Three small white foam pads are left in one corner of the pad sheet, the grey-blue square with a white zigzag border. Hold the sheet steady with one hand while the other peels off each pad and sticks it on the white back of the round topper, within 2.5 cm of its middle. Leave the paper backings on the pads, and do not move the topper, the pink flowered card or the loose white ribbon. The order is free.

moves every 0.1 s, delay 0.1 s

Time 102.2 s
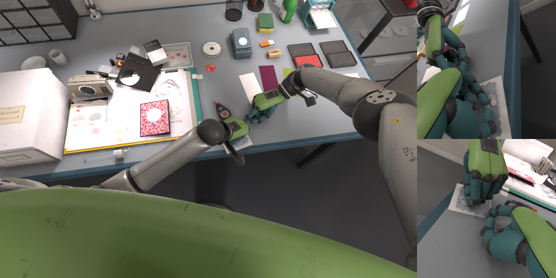C566 R539674340486594468402483491000t532578594i529609621m506540564r490538559l478537555e573584296 L519673322502600502421503439000t517465606i519444608m507456570r490459562l479460556e426632263

hold
Ri497492503
L500501500
hold
hold
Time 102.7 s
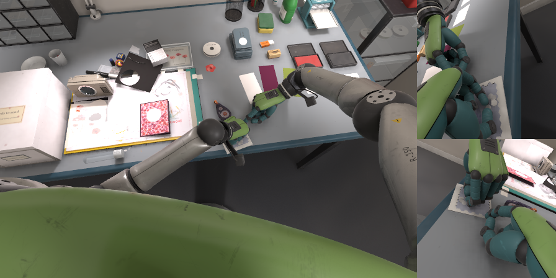C566 R539674340486594468402482491000t532578594i529609622m506540564r490538559l478537555e573584296 L519673322502600502421503439000t517465607i519444608m507456570r490459562l479460556e426632263

hold
hold
hold
hold
hold
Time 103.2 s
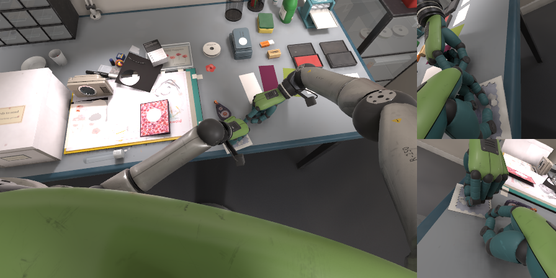C566 R539674340486594468402482491000t532578594i529609622m506540564r490538559l478537555e573584296 L519673322502600502421503439000t517465607i519444608m507456570r490459562l479460556e426632263

Ri497493502
hold
hold
hold
hold
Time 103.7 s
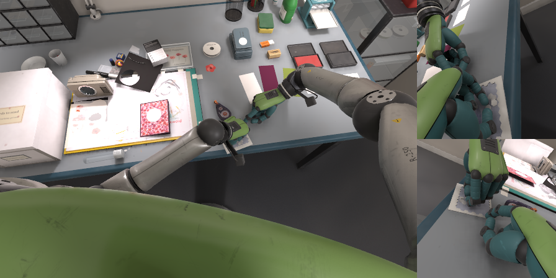C566 R539674340486594468402483491000t532578594i529610621m506540564r490538559l478537555e573584296 L519673322502600502421503439000t517465607i519444608m507456570r490459562l479460556e426632263

hold
L500500500
hold
L500499500
L500498500
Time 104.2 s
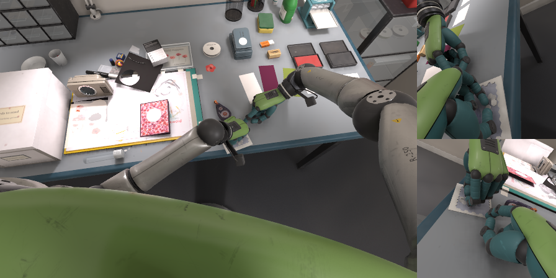C566 R539674340486594468402483491000t532578594i529610621m506540564r490538559l478537555e573584296 L519673322502600502421502439000t517465607i519444608m507456570r490459562l479460556e426632263

L500497501
Ri497493503 L500497501
hold
hold
Ri497492503
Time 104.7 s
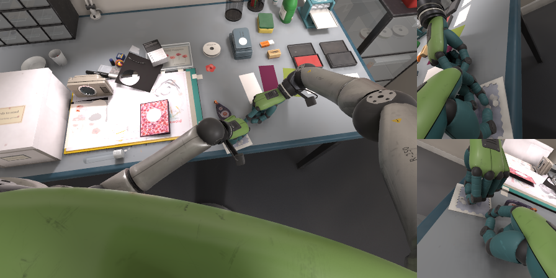C566 R539674340486594468402483491000t532578594i529610621m506540564r490538559l478537555e573584296 L519672322502600502421502439000t517465607i519444608m507456570r490459562l479460556e426632264

hold
Ri497493502
hold
hold
Ri497493503
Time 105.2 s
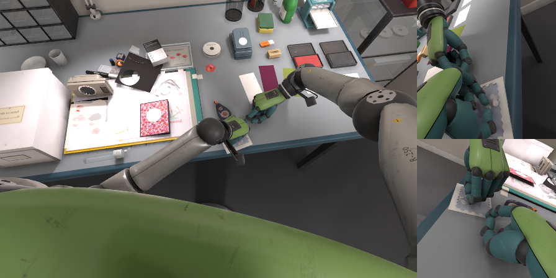C566 R539674340486594468402483491000t532578594i529610621m506540564r490538559l478537555e573584296 L519672322502600502421502439000t517465607i519444608m507456570r490459562l479460556e426632264

hold
Ri497492503
Ri497493502
hold
Ri497493502 Lt501497499r499500499
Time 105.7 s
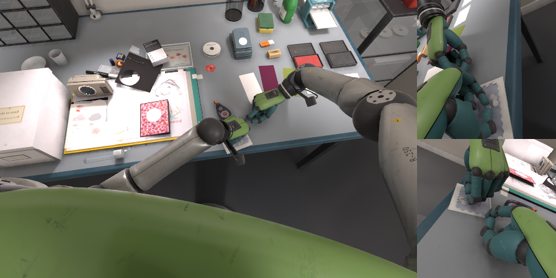C566 R539674340486594468402482491000t532578594i529610621m506540564r490538559l478537555e573584296 L519672322502600502421503439000t517465607i519444608m507456570r490459562l479460556e426632264

hold
hold
hold
hold
Ri497492502
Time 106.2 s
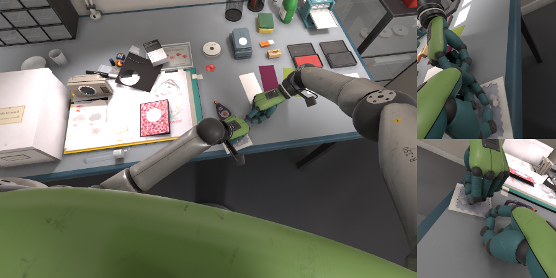C566 R539674340486594468402483491000t532578594i529610621m506540564r490538559l478537555e573584296 L519672322502600502421503439000t518464607i519444608m507456570r490459561l478460556e426632264

hold
hold
Ri497492503
Ri497491503
hold
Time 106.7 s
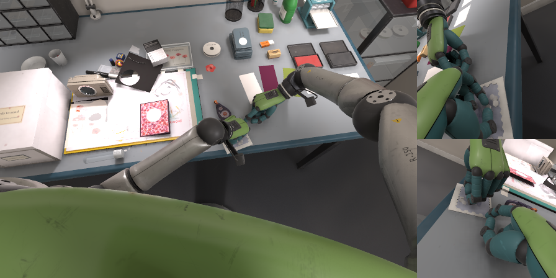C566 R539674340486594468402483491000t532578594i529610621m506540564r490538559l478537555e573584296 L519672322502600502421503439000t518464607i519444608m507456570r490459561l478460556e426632264

Ri497492503 L500499500
Ri497492503 L500495500
L499489501
L493483502
L485479504
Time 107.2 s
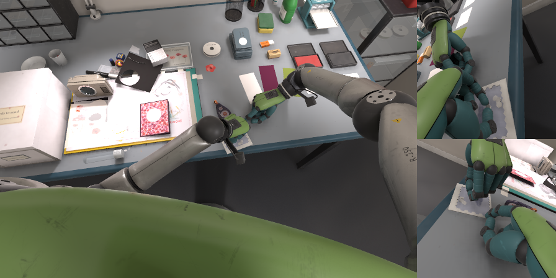C566 R539674340486594468402483491000t532578594i529610621m506540564r490538559l478537555e573584296 L518669322502600502421503439000t518464607i519444608m507456570r490459561l478460556e426632264

L473478508
L463479511
L456485512499501501500
L454491512
L453496513
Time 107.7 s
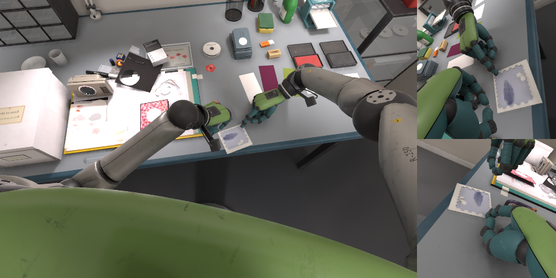C566 R539674340486594468402482491000t532578594i529610621m506540564r490538559l478537555e573584296 L500658327501600501420502440000t518464607i518444608m507456570r490459561l478460556e412629267

L452499514
L453500514499501500500
L452501513499501501500
L452501514
L453501513
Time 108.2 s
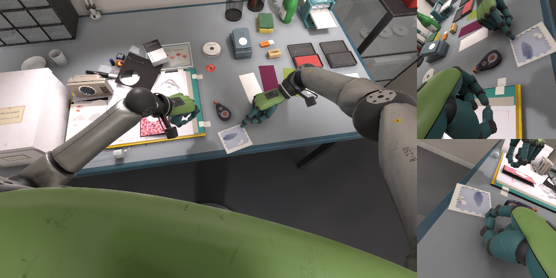C566 R539674340486594468402482491000t532578594i529610621m506540564r490538559l478537555e573584296 L473658334501600500420501440000t518464607i518444608m507456570r490459561l478460556e390618267

L453502513499501500500
L454505513e474477496
L462507511
L471508508t499498498i500503498
L479507506
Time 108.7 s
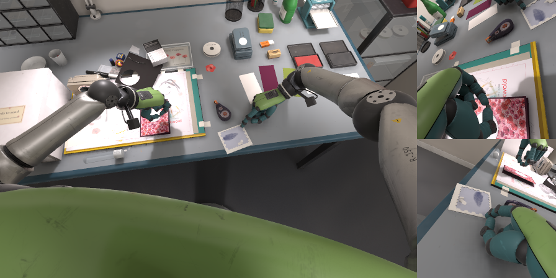C566 R539674340486594468402482491000t532578594i529610621m506540564r490538559l478537555e573584296 L450660341501600500419501441000t518464607i518444608m507456570r490459561l478460556e375605265

L486505504
L493502502
hold
hold
hold
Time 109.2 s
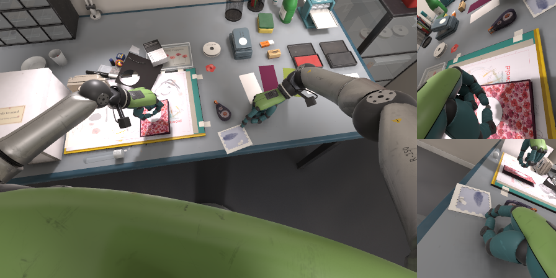C566 R539674340486594468402482491000t532578594i529610621m506540564r490538559l478537555e573584296 L445662342501600500419500441000t517465606i519444608m507456570r490459561l478460556e372602265

hold
hold
hold
Ri496492503
hold
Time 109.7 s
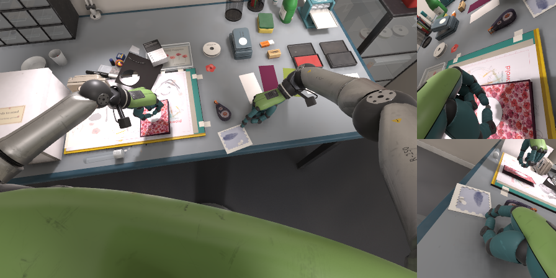C566 R539674340486594468402483491000t532578594i529610621m506540564r490538559l478537555e573584296 L445662342501600500419500441000t517465606i519444608m507456570r490459561l478460556e372602265

hold
Ri497492503
hold
hold
hold
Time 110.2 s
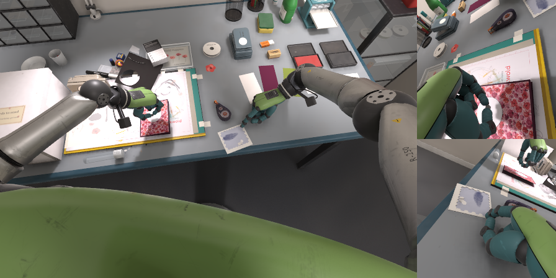C566 R539674340486594468402482491000t532578594i529610622m506540564r490538559l478537555e573584296 L445662342501600500419500441000t517465606i519444608m507456570r490459561l478460556e372602265

Ri497493503
hold
Ri497494502
Ri497494502
L500501501
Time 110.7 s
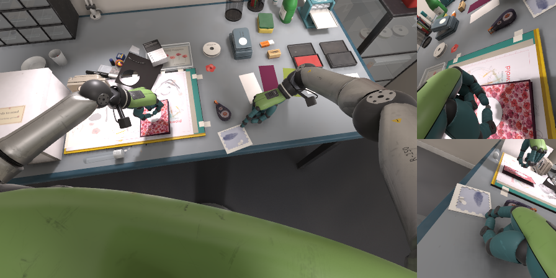C566 R539674340486594468402482491000t532578594i529610622m506540564r490538559l478537555e573584296 L445662342501600500419500441000t517465606i519444608m507456570r490459561l478460556e372602265

L500503502
L501504502500500501500
L501505502
L500505502
L500505502
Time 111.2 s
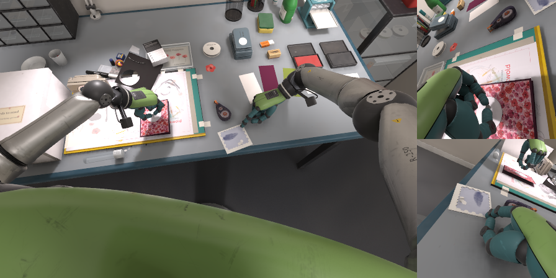C566 R539674340486594468402482491000t532578594i529610622m506540564r490538559l478537555e573584296 L445664343500600500419500441000t517465606i519444608m507456570r490459561l478460556e373603265

Ri497494502 L500505502
L500505502
L501505501501500500500
L501505501
Ri497493502 L500506501
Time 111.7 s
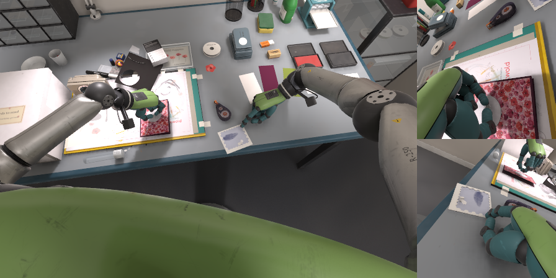C566 R539674340486594468402482491000t532578594i529611621m506540564r490538559l478537555e573584296 L445666344500600501419500441000t517465606i519444608m507456570r490459561l478460556e374604265

L500506502
Ri497492502 L500505501
L500505501
L500506500
L500505500
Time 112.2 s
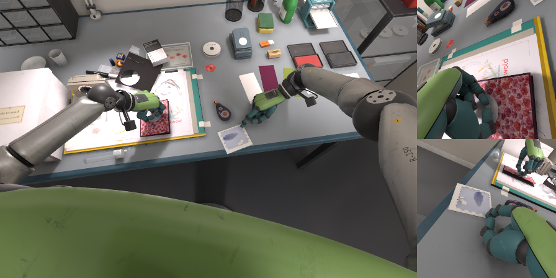C566 R539674340486594468402483491000t532578594i529610621m506540564r490538559l478537555e573584296 L445669344500600501419500441000t517465606i519444608m507456570r490459561l478460556e375606265

L500505500
hold
Ri498492502 L500502501
hold
Ri497491503 L500501500
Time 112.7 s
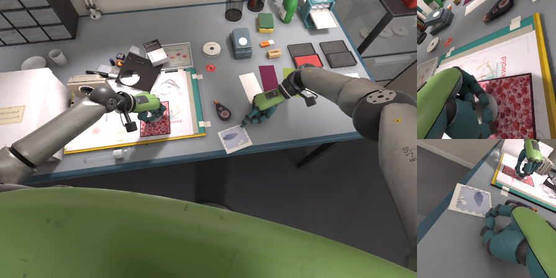C566 R539674340486594468402483491000t532578594i529610621m506540564r490538559l478537555e573584296 L445671345500600501419500441000t517465606i519444608m507456570r490459561l478460556e376606265

Ri497493503 L500501500
L500500500
Ri497491503
Ri497492503
hold
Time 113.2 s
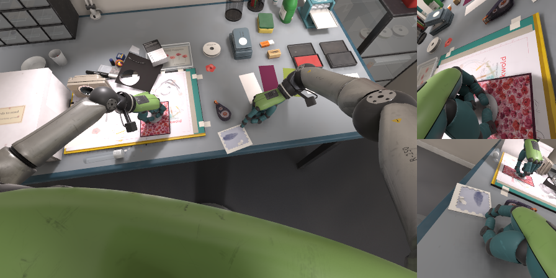C566 R539674340486594468402483491000t532578594i529610621m506540564r490538559l478537555e573584296 L445671344500600501419500441000t517465606i519445608m507456570r490459561l478460556e376606265

hold
hold
hold
hold
hold
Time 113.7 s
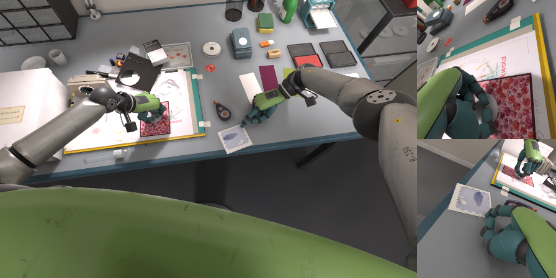C566 R539674340486594468402483491000t532578594i529610621m506540564r490538559l478537555e573584296 L445671344500600501419500441000t517465606i519445608m507456570r490459561l478460556e376606265

hold
hold
Lt501497499
hold
hold
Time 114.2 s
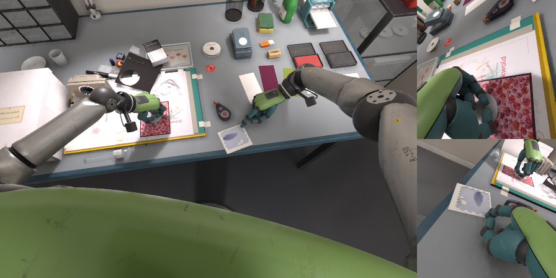C566 R539674340486594468402483491000t532578594i529610621m506540564r490538559l478537555e573584296 L445671344500600501419500441000t517465606i519445608m507456570r490459561l478460556e376606265

hold
hold
Ri496492503
hold
hold
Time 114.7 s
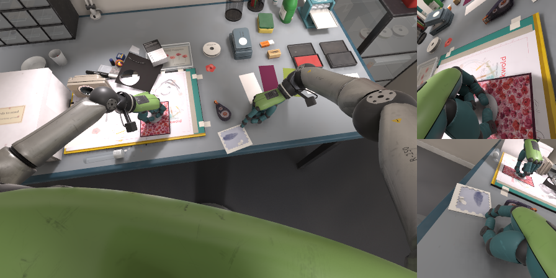C566 R539674340486594468402483491000t532578594i529610621m506540564r490538559l478537555e573584296 L445671344500600501419500441000t518465606i519445608m507456570r490459561l478460556e376606265

hold
hold
Lt500498499i500502499
Lt500499500i500501500
Lt500501500i500499500
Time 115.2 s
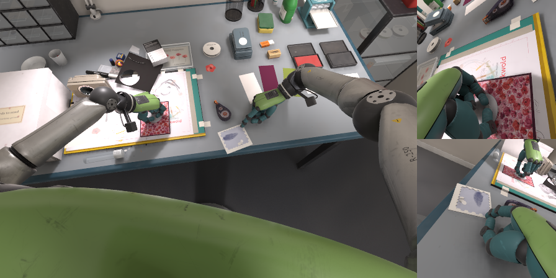C566 R539674340486594468402482491000t532578594i529610621m506540564r490538559l478537555e573584296 L445671344500600501419500441000t518465606i519445608m507456570r490459561l478460556e376606265

Ri497492503 Lt500502500i500498500
Lt500503500i500497500
Li499495500m500500502r500500502l500500501
Lt500501500l500500502
Lm500500502r500500502
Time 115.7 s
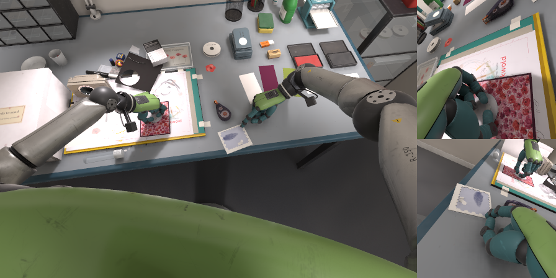C566 R539674340486594468402482491000t532578594i529610622m506540564r490538559l478537555e573584296 L445671344500600501419500441004t517468606i518440608m507456571r490460562l478460556e376606265

Ri497492502 Lm500500502r500500502
L500497500r500500502l501500501
L500494500m500500502
L498495499r500500501
L496498498l500501501
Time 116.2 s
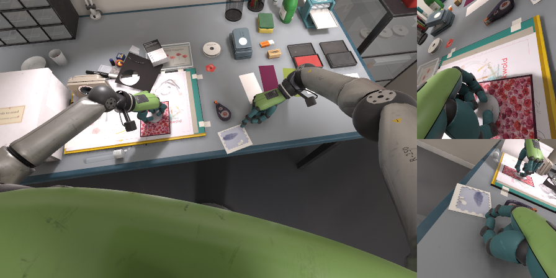C566 R539674340486594468402482491000t532578594i529610621m506540564r490538559l478537555e573584296 L445670344500600501419500441005t517467606i518439608m507457574r490460565l479460558e376606265

L493500496r500500501
L492501494
L495503496
L498504499
L500505500
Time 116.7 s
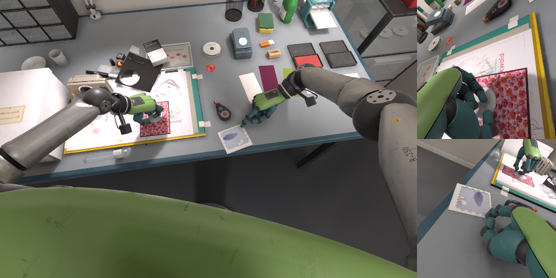C566 R539674340486594468402482491000t532578594i529610621m506540564r490538559l478537555e573584296 L442670342500600501419500441005t517467606i518439608m507457574r490460566l478461559e373603263

L500504500
L500502501
hold
hold
hold
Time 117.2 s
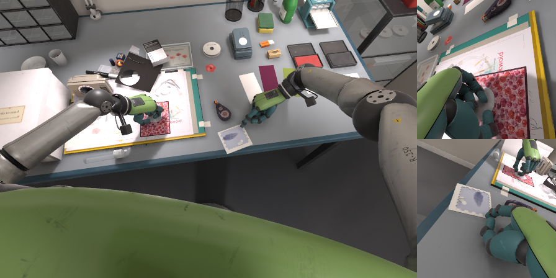C566 R539674340486594468402483491000t532578594i529610621m506540564r490538559l478537555e573584296 L442671342500600501419500441005t517467606i518439607m507457574r490460566l478461559e373604263

Ri498493503
hold
Li500499501
Ri497492503
hold
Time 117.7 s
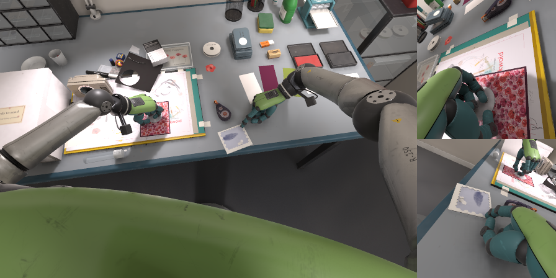C566 R539674340486594468402483491000t532578594i529610621m506540564r490538559l478537555e573584296 L442671342500600501419500441005t517467606i518439607m507457574r490460566l478461559e373604263

hold
hold
hold
Ri497493502 Li499499502
hold
